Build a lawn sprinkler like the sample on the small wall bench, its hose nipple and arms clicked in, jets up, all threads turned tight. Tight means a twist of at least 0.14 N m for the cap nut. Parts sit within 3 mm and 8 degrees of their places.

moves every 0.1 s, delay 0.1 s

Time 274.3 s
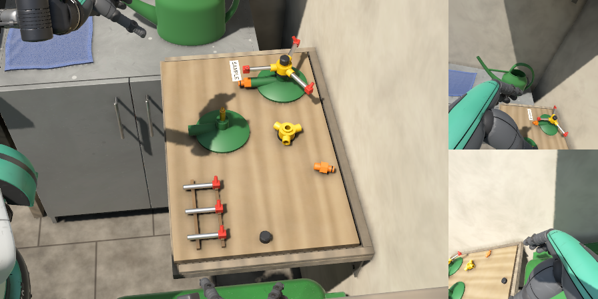C552 R510713346499552586599510495096t515488623i521606624m504606625r487607622l472604602e454752261 L461680469579558519528495404096t515512623i521394624m504394625r487393622l472396602e360689463

hold
Lm500502500
Li498500500m500519499r500511501l500502501
Li496500500m500544485r500542494l502524507
Li495500500m501555462r502563467l506554496
Lm502540457r503550448l507561468
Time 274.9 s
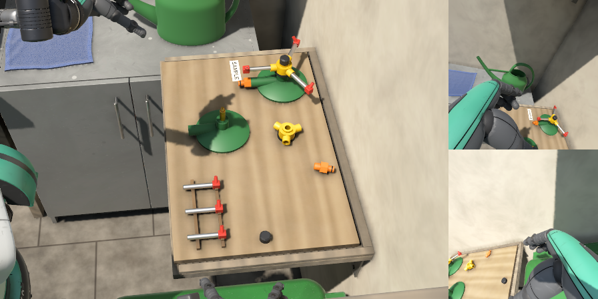C552 R510713346499552586599510495096t515488623i521606624m504606625r487607622l472604602e454752261 L461680469579558519528495404085t515512623i518395624m504429617r487424620l473412608e360689463

Li498500500m502517470l505538455
Lm501504488l501511465
Lm500501494l500500486
Lm500500495r500500498l501500496
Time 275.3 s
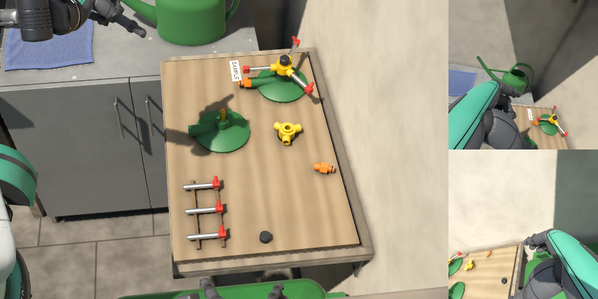C552 R510713346499552586599510495096t515488623i521606624m504606625r487607622l472604602e454752261 L461680469579558519528495404072t515512623i515395624m506457579r490461571l478462564e360689463

Rm500498500 Lr500499496l501499497
Ri498500500m500481499r500489501l500498501 Ll500499497
Ri496500500m500456485r500458494l502476507 Lr500500498l500499498
Ri495500500m502445462r502437467l506446496 Lr500500499
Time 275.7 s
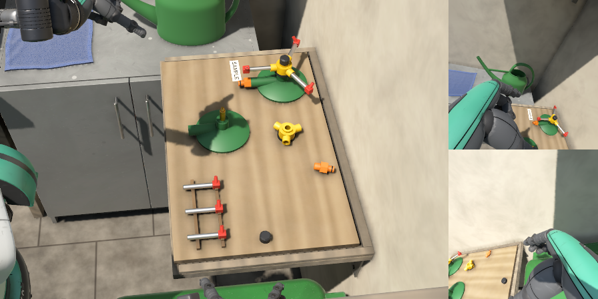C552 R510713346499552586599510495096t515488623i520606624m504593625r487599622l472602603e454752261 L461680469579558519528495404072t515512623i515394624m506456574r490460567l479461560e360689463

Rm502460457r503450448l507440468
Ri498500500m502483470l505462455
Rl501489465
Rm500499494l500500486
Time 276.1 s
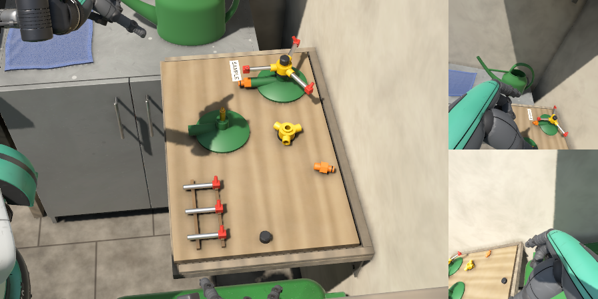C552 R510713346499552586599510495071t515488623i516604624m506544582r490539575l479538576e454752261 L461680469579558519528495404072t515512623i515394624m506456574r490460566l479461560e360689463

Rm500500495r500501495l500501494
L502505498500504501500t500494502i500505502
L505514494500510502500t500489502i500511502
L510524489500518503500t500489501i500511501
